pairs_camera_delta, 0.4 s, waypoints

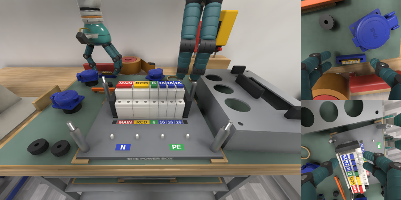R 69 -66 212, 0 80 60, -20 59 -78, 47, tips 0 -33 146, 12 32 147, -12 31 147. L -171 -116 431, 1 80 60, -97 -13 18, 76, tips 0 47 145, 12 -46 146, -12 -46 146. Base. Head 0 37. Camera 214, 0 -80 -60

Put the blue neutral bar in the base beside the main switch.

R: grip=-1 thumb thumb_x=+0 thumb_y=+0 thumb_z=+0 index index_x=+0 index_y=+0 index_z=+0 middle middle_x=+0 middle_y=+1 middle_z=+0 | L: position x=+0 y=+13 z=+10 rotation rx=+0.0 ry=+0.0 rz=+0.1 grip=-7 thumb thumb_x=+0 thumb_y=-5 thumb_z=+0 index index_x=+0 index_y=+4 index_z=+0 middle middle_x=+0 middle_y=+4 middle_z=+0 | base forward=+0 left=+0 turn_left=+0.0 | head pan=+0.0 tilt=-0.1
